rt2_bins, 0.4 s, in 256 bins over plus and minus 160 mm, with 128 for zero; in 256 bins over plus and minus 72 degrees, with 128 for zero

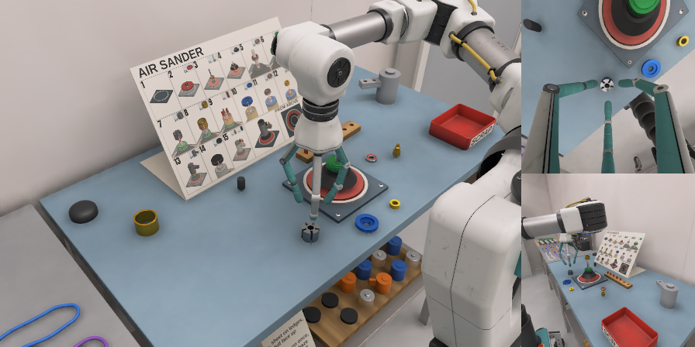R 376 -29 82, 0 -1 -100, -97 -25 0, 47, tips 0 -30 199, 26 15 199, -26 15 199. Base. Camera -90 494 705, 60 -50 -62, -65 -76 -1

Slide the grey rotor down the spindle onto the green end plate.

0 127 129 116 128 127 128 187 128 128 128 128 128 128 128 128 128 128 128 128
